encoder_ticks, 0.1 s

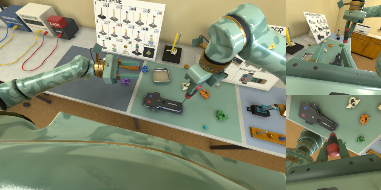R joints 78 32 -71 122 -149 139 171, 365 -116 1012, -4 -4 -100, 68 -73 0, 29. L joints 18 59 -37 121 146 -34 101, 394 114 1013, 27 -96 -7, -96 -27 -2, 50. Torso joints 346. Base. Camera 123 16 1361, 43 11 -89, 25 -97 0
2937,2411,1239,3441,348,3626,3997,29,2255,2720,1624,3422,3715,1659,3192,50,346,0,0,2048

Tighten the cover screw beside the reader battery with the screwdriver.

2958,2414,1229,3453,370,3604,3863,0,2254,2721,1625,3423,3715,1659,3191,50,346,0,0,2048
